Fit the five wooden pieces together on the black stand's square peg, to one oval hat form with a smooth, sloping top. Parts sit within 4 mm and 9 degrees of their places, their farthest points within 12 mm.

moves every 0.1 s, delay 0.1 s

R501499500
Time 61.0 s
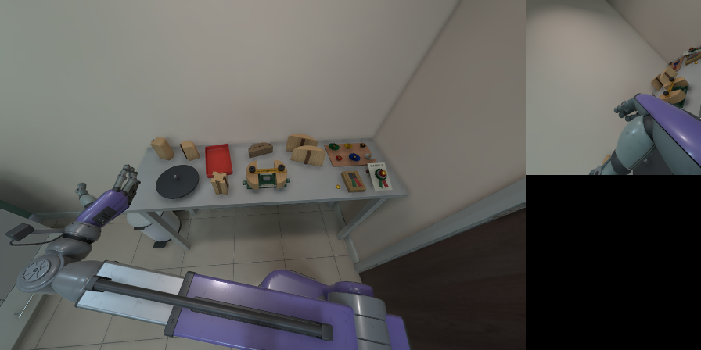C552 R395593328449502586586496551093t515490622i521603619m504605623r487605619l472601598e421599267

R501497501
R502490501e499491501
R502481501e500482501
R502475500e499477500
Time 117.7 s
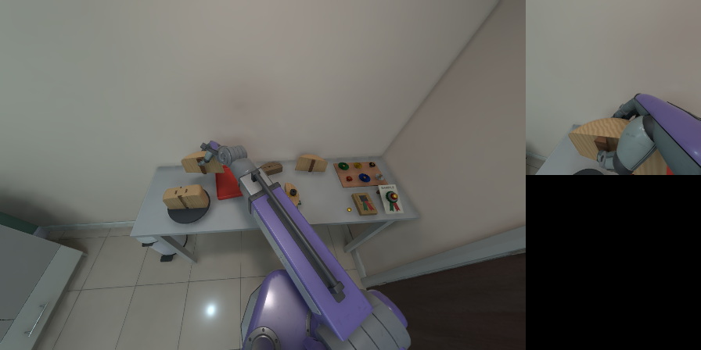C551 R431633378425566499498500600048t514514622i521576623m504578623r487577619l472572607e484605330

R458498477500498501500
R462499480
R473502486
R485506491
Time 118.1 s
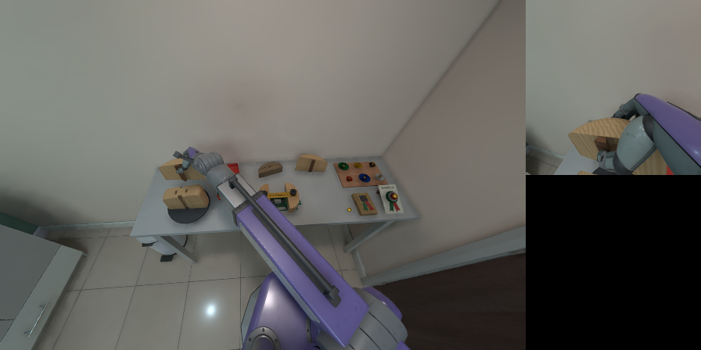C551 R413634370425566497497500600048t514514622i521576623m504578623r487577619l472572607e471606324

R496505496
R500502499
R501500500
hold
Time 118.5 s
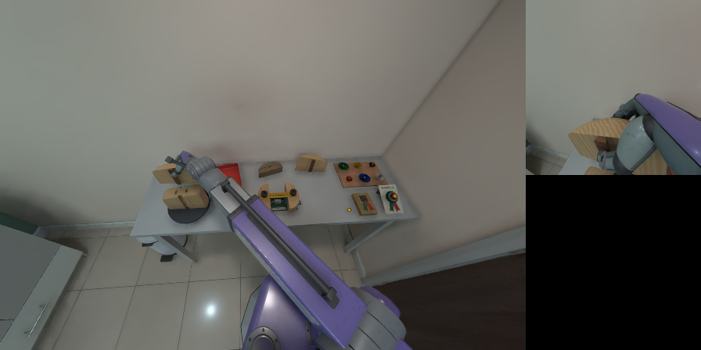C551 R411636368424565497497500600048t514514622i521576623m504578623r487577619l472572607e470608324

hold
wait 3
R502498500
hold
hold
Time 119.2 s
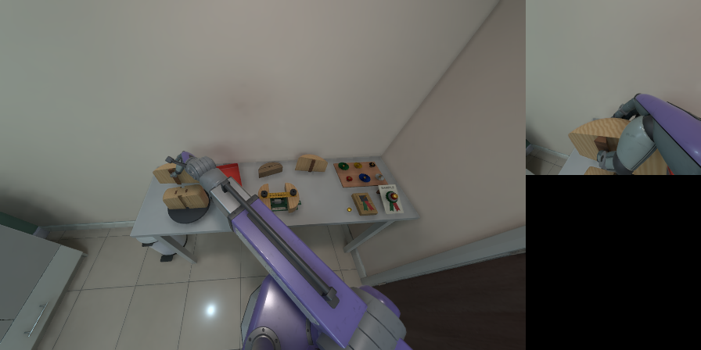C551 R411636369424565497496500600048t514514622i521576623m504578623r487577619l472572607e470608324

hold
R501503501500499499500
R501507502499497499500
R501509501499498499500
R502510500
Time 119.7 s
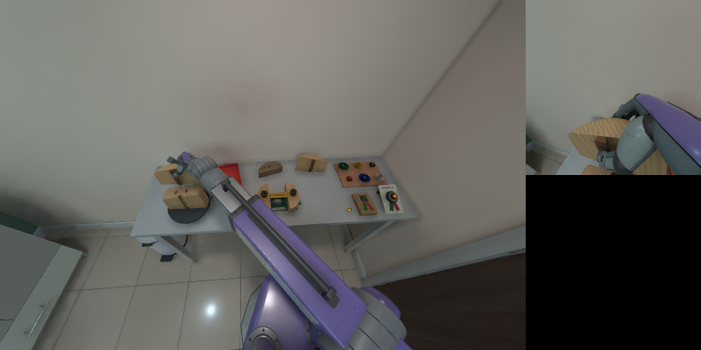C551 R411639369425566495494501600048t514514622i521576623m504578623r487577619l472572607e470609325

R502510500
R501510500
R501510500
R501510499
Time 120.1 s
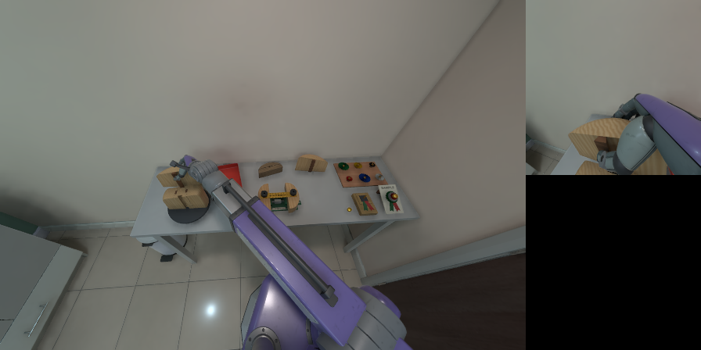C551 R411644369425567495494501600048t514514622i521576623m504578623r487577619l472572607e470613325

R501514499
R501517500
R500518500500499500500
R500516500
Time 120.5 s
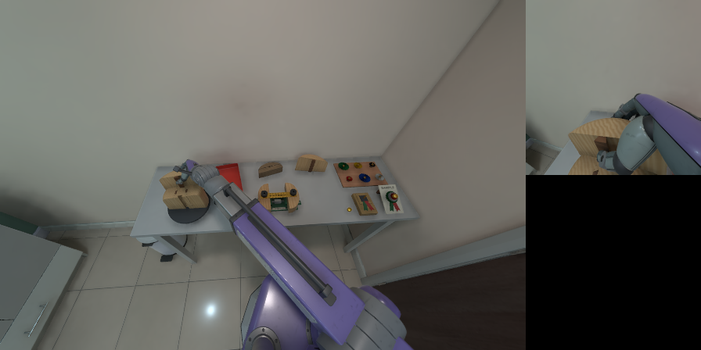C551 R411651369425566494494501600048t514514622i521576623m504578623r487577619l472572607e470619326

R501513500500499500500
R501509500
R501505499
hold
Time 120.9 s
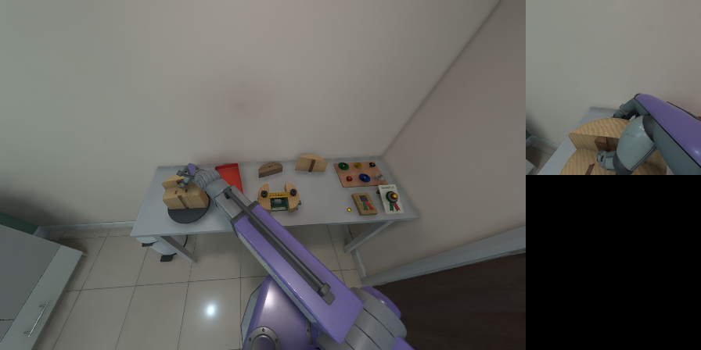C551 R411656369425566494493501600048t514514622i521576623m504578623r487577619l472572607e470623326

hold
R501498500
R501499500t500526493i499483498l501499500
R501501500t499519495i499487498m501491498r501498500
R501504500t498514497i500489499m501492499r500499500
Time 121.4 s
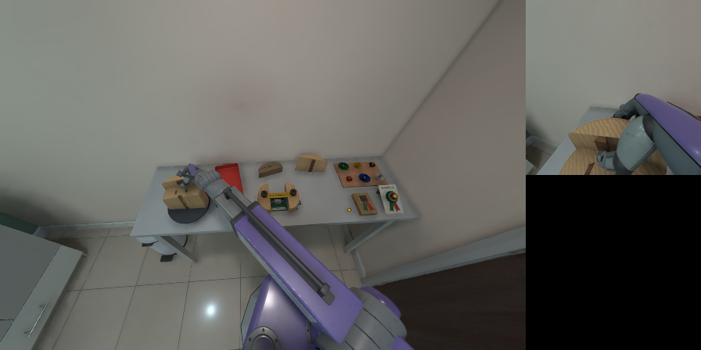C551 R411656369426566494493501600048t514514622i520577623m504578623r487577620l473572607e470624326

R501505500499500500500t498510498i500491499m501493499
R501505500496500500500t498508498i500493499m501494499
R501505500491500499500t499506499i500494500m500495499
R502505500485500499500t500505499i500495500m500496499
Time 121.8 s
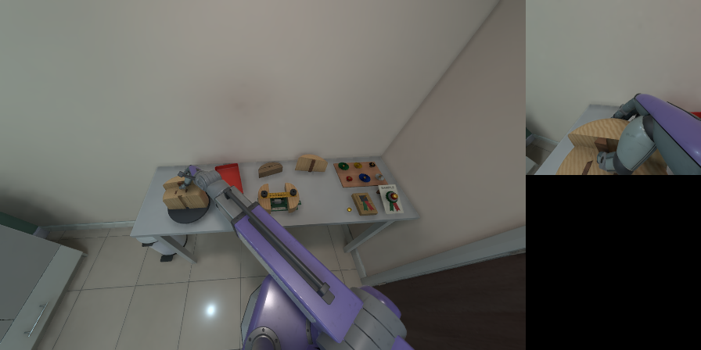C551 R411658369426566490493507599050t514513623i521577623m505578623r487578620l473572607e469624328

R501506500482499499500t500504499i500495500
R501506500481499498500t500504499i500496500r500499500l499498500
R500506499481500498500t500504499r500499500
R500505499482500499500t501504499i500497500r500499500
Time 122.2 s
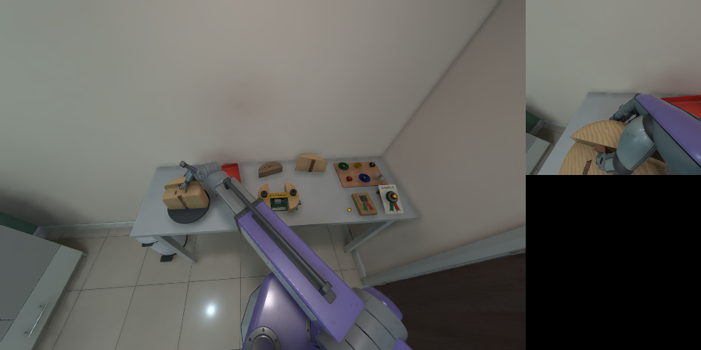C551 R411661370427563473493532594053t513511623i521576623m505580623r487582620l473576607e468622337

R500503497488500499500r500500499
Rt504505499l499494501
R500501495m499494500r500499500
Rl498494501
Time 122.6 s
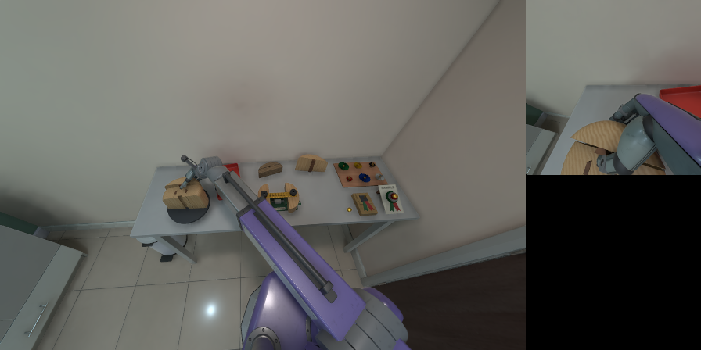C551 R411661370427561468493540592054t512510623i522577623m505581623r488584619l474577607e468621340

R499502496496500500500t503504499i499498499m499495499l498495501
R499505498489500500500t501501500i500499500m500498500r500499500l499499500
R499507500483500500500t499500500i500500501m500500499r500500499l500501500
R499505499486500500500t499500500l499501500
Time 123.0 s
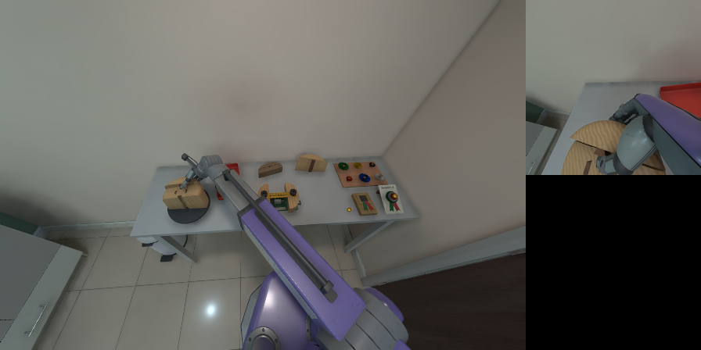C551 R411663371428557462493549587059t512507623i522578624m506584623r488587619l476580607e467621345

Rt500501500i500501500m500499500r499499500
Rt501501499m500499500r499499500l499499500
R499500497t501499499i500503499m500501500r499501501l498500500
R499498498t503497499i499507499m499504500r499504501l497504499
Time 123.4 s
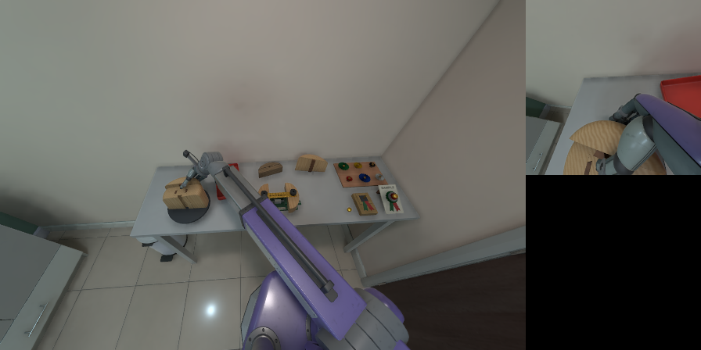C551 R411663371428556459493553584062t511506623i522580624m506586623r488589619l476582606e467621346

R500495498t504495499i499512498m498508500r499505501l497505499
R500487499t505493499i500512498m498512499r500510500l496510497
R501478501t503493500i500510499m499510500r500510500l497513495
R502466502t501497500m500504500r500506500l499508497
